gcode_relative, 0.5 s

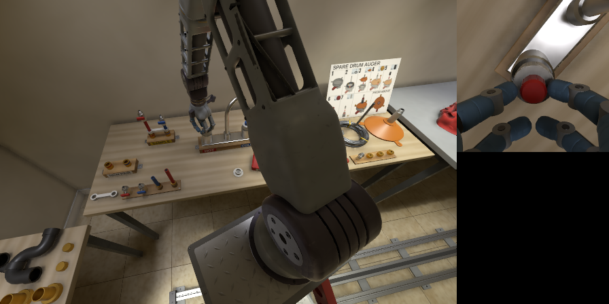R 748 1 143, 0 0 -100, -92 -40 0, 26, tips 18 -21 146, 18 21 146, -18 10 143, -18 -9 143. Base. Head -28 54. Camera 199 156 721, 53 -27 -81, -46 -89 0

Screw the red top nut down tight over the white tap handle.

G91 G1 X-10.8 Y-14.0 Z-0.1 A0.0 B0.0 C57.5 S32.5
M100 (index) 0.0 -1.2 0.7
M100 (middle) 0.0 6.9 2.3
M100 (ring) 0.0 -7.5 2.4
